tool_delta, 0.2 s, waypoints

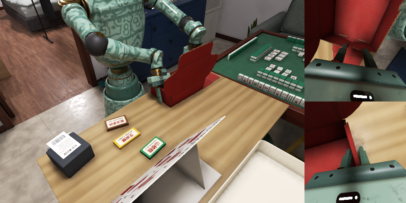R 23 638 764, 16 85 -50, -83 -16 -53, 24. L 191 581 937, 0 100 0, -64 0 77, 49. Base. Camera 1442, -3 65 76, 100 5 0

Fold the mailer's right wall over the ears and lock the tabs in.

R493497515498504500496 L500501510500500500501 B500500500
